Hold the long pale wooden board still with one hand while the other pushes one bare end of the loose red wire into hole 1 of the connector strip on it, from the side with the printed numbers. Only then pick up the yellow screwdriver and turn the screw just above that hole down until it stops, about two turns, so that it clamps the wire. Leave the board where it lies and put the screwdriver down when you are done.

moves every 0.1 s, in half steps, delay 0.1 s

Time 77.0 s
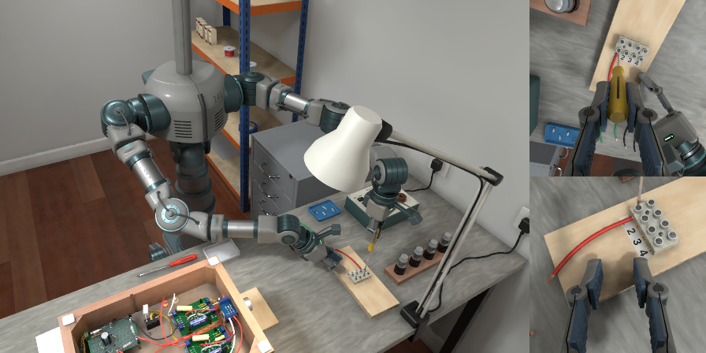C538 R562738448574568503505500400032e442698456 L582704445500600500430500428015e559655522

L498500501
L498502501
L496506501
L496506501
hold
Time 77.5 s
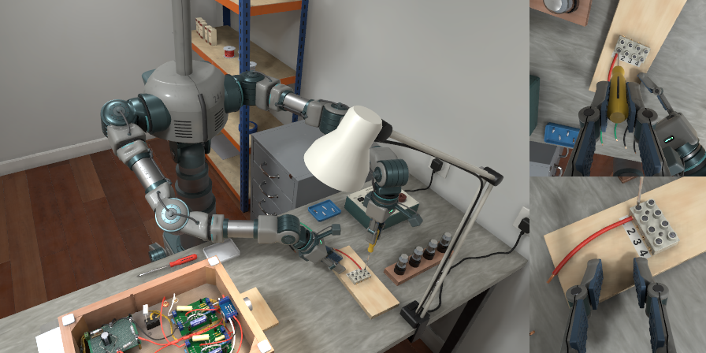C538 R562738448574568503505500400032e442698456 L582705445500600500430500429015e559655522

hold
L498504501
L498506501500508500500
L499508503499544498500
L501508502497584499500
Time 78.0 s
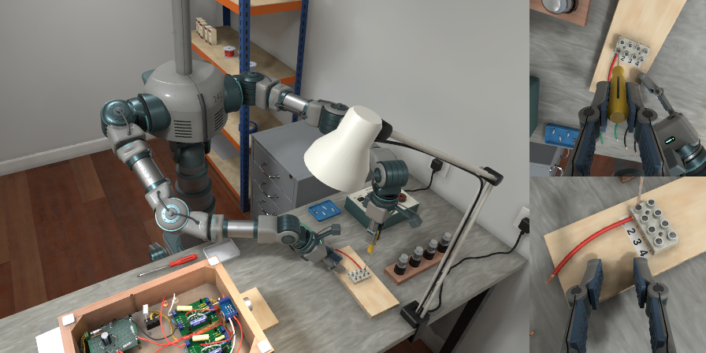C538 R562738448574567503505500400032e442698456 L582705445500600500426500433015e559655522

L503508501500606500500
L503508501500610500500
L502508499499610498500
L502508499500610500500
L502508499500610500500
